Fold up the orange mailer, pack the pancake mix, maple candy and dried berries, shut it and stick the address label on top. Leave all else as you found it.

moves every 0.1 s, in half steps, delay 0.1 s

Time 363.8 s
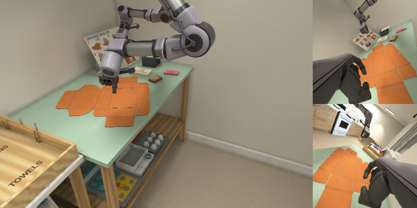C533 R445625605495598483474482405010t516529608i522563609m505544574r489540566l473537560e515567594 L450625475494599516534517408009t516471609i522436609m505456575r489460566l473462559e532555423

R500552500e497546497 L500552500e499544501
R500544500e501542499 L500544500e500542500
R500542500e501544499 L500542500e501542499
R500544500e501544499 L500544500e500542500
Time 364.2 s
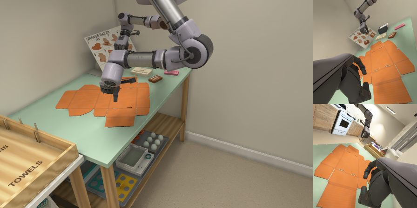C533 R445636605495598483474482405010t516529608i522563609m505544574r489540566l473537560e515577594 L450636475494599516534517408009t516471609i522436609m505456575r489460566l473462559e531565423

R500542500e501542501 L500542500e501540501
R500540500e503542500 L500540500e501542501
R500540500e503542500 L500538500e503542500
R500540500e501542501 L500540500e501542499
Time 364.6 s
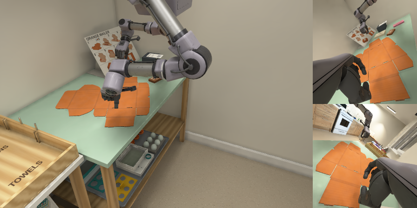C533 R445645605495598483474482405010t516529608i522563609m505544574r489540566l473537560e515586594 L450645474494599516534517408009t516471609i522436609m505456575r489460566l473462559e531574423

R500534500e504542501 L500534500e503540500
R500522500e506532502 L500522500e504530498
hold
hold
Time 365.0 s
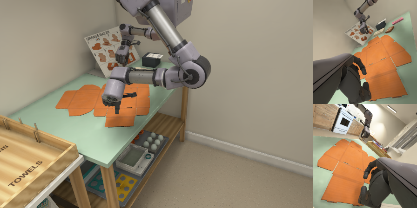C533 R445651605495598483474482405010t516529608i522563609m505544574r489540566l473537560e516592595 L451651475494599516534517408009t516471609i522436609m505456575r489460566l473462559e532580423

hold
hold
R500500500
R500514506 L500514497
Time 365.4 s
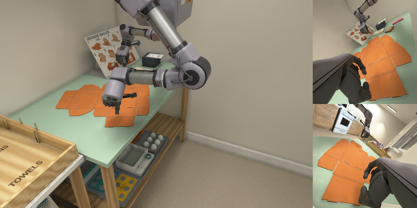C533 R445651605495598483474482405010t516529608i522563609m505544574r489540566l473537560e515592595 L451651474494599516534517408009t516471609i522436609m505456575r489460566l473462559e532580423

R502548515 L502548489
R504578520501502499500 L502578483
R503590518 L502592483501500501500
R502584513 L501584487
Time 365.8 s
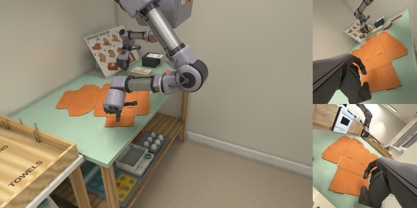C533 R446664609496598483473482405010t516529608i522563609m505544574r489540566l473537560e507592593 L451664472494598516534517408009t516471609i522436609m505456575r489460566l473462559e527582421

R499558507501500501500 L500560494
R500530503 L501530499
R501514501 L501512501
hold
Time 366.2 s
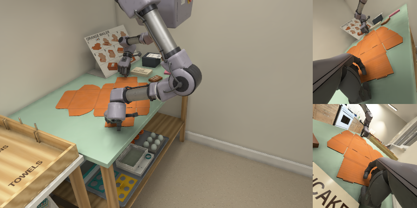C533 R446673610495598483473482405010t516529608i522563609m505544574r489540566l473537560e500590593 L451673471494598517534518408009t516471609i522436609m505456575r489460566l473462559e524585421

hold
hold
hold
R501502499 L500502500
hold
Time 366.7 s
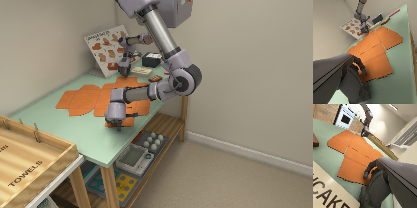C533 R446673610495599483473483405010t516529608i522563609m505544574r489540566l473537560e500591593 L451673471494598517534518408009t516471609i522436609m505456575r489460566l473462559e524585421

R500504500 L500502500
R500504500
hold
L500502500
hold
